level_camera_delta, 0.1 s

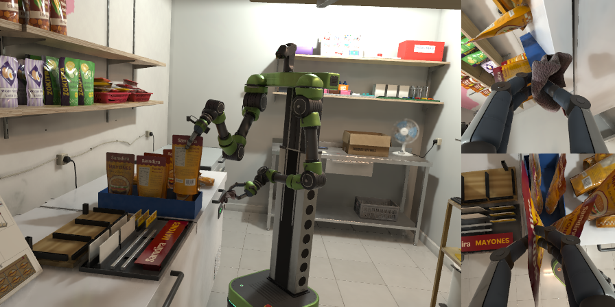R -191 278 1772, -49 87 7, 12 -1 99, 0, tips 0 -9 147, 12 1 147, -12 4 147. L 36 562 1993, -95 14 -26, 25 86 -45, 0, tips 0 11 145, 12 -7 147, -12 -5 147. Base. Camera 1477, 1 17 99, 100 -6 0

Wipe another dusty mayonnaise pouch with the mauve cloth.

R485528503499500499500t500524487i500484492m500483491 L501500500500500500499t500478489i500520490m500518491 B500500500
